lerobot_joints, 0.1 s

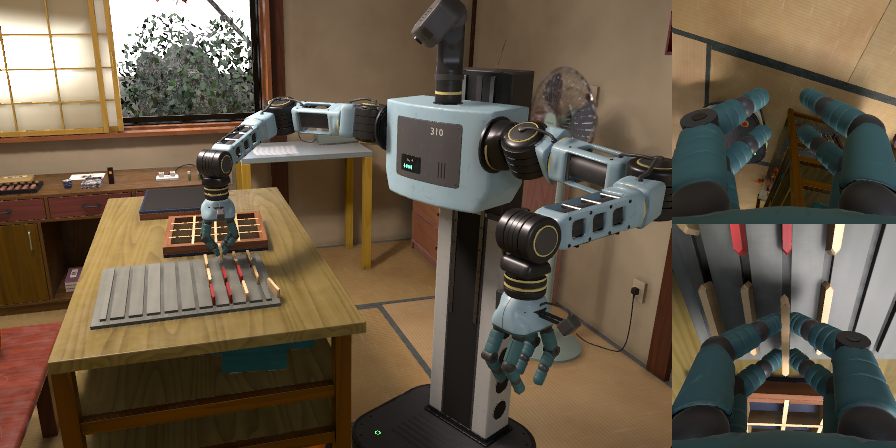R joints 97 71 -111 99 90 -75 51, 460 -377 54, 0 0 -100, 92 -39 0, 0, tips 18 -7 130, 19 9 131, -19 9 131, -19 -7 130. L joints 56 85 -60 97 -96 86 4, 425 483 89, 0 5 -100, 99 -14 0, 24, tips 19 20 131, 19 -20 131, -19 -20 130, -19 21 131. Torso joints 621. Base. Camera 1133 915 587, -60 -74 -31, -77 63 0
{"right_j1.pos": 96.9, "right_j2.pos": 71.2, "right_j3.pos": -111.0, "right_j4.pos": 99.0, "right_j5.pos": 89.9, "right_j6.pos": -75.4, "right_j7.pos": 50.6, "right_grip.pos": 0, "right_thumb_x.pos": 18.4, "right_thumb_y.pos": -6.6, "right_thumb_z.pos": 129.5, "right_index_x.pos": 18.6, "right_index_y.pos": 8.7, "right_index_z.pos": 130.8, "right_middle_x.pos": -18.6, "right_middle_y.pos": 8.8, "right_middle_z.pos": 130.7, "right_ring_x.pos": -18.6, "right_ring_y.pos": -6.6, "right_ring_z.pos": 130.3, "left_j1.pos": 55.9, "left_j2.pos": 84.8, "left_j3.pos": -60.4, "left_j4.pos": 97.4, "left_j5.pos": -96.3, "left_j6.pos": 86.3, "left_j7.pos": 3.8, "left_grip.pos": 22, "left_thumb_x.pos": 18.7, "left_thumb_y.pos": 20.3, "left_thumb_z.pos": 130.9, "left_index_x.pos": 18.6, "left_index_y.pos": -20.1, "left_index_z.pos": 131.1, "left_middle_x.pos": -18.6, "left_middle_y.pos": -19.8, "left_middle_z.pos": 130.5, "left_ring_x.pos": -18.6, "left_ring_y.pos": 20.5, "left_ring_z.pos": 130.6, "t1.pos": 620.6, "forward.pos": 0.0, "left.pos": 0.0, "turn_left.pos": 0.0}

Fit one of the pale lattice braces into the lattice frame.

{"right_j1.pos": 99.6, "right_j2.pos": 79.3, "right_j3.pos": -109.2, "right_j4.pos": 101.8, "right_j5.pos": 89.9, "right_j6.pos": -79.7, "right_j7.pos": 40.9, "right_grip.pos": 0, "right_thumb_x.pos": 18.4, "right_thumb_y.pos": 20.4, "right_thumb_z.pos": 111.5, "right_index_x.pos": 18.6, "right_index_y.pos": -32.8, "right_index_z.pos": 95.1, "right_middle_x.pos": -18.6, "right_middle_y.pos": -33.2, "right_middle_z.pos": 94.7, "right_ring_x.pos": -18.6, "right_ring_y.pos": 32.8, "right_ring_z.pos": 95.7, "left_j1.pos": 55.9, "left_j2.pos": 84.8, "left_j3.pos": -60.4, "left_j4.pos": 97.5, "left_j5.pos": -96.4, "left_j6.pos": 86.3, "left_j7.pos": 3.9, "left_grip.pos": 22, "left_thumb_x.pos": 18.7, "left_thumb_y.pos": 20.5, "left_thumb_z.pos": 130.5, "left_index_x.pos": 18.6, "left_index_y.pos": -21.1, "left_index_z.pos": 131.1, "left_middle_x.pos": -18.6, "left_middle_y.pos": -19.9, "left_middle_z.pos": 130.5, "left_ring_x.pos": -18.6, "left_ring_y.pos": 20.6, "left_ring_z.pos": 130.6, "t1.pos": 620.6, "forward.pos": 0.0, "left.pos": 0.0, "turn_left.pos": 0.0}
